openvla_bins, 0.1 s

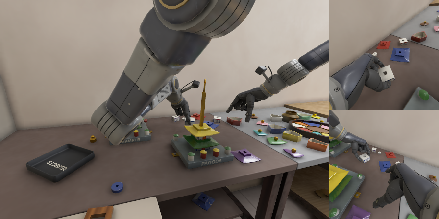R 308 22 669, -41 90 15, -28 -28 92, 71, tips 15 -12 123, 15 104 124, 6 44 74, -10 40 66, -21 39 60. L 121 52 771, 36 90 23, -14 29 -94, 26, tips 15 -19 124, 16 -74 125, 6 -45 63, -10 -42 56, -22 -42 51. Camera 334, 1 -96 -29

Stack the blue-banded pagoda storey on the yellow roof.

128 128 128 128 128 128 188 128 128 128 128 128 128 128 128 128 128 128 128 128 128 128 127 128 127 128 114 124 28 128 128 128 128 128 128 128 128 128 128 128 128 128 128 128
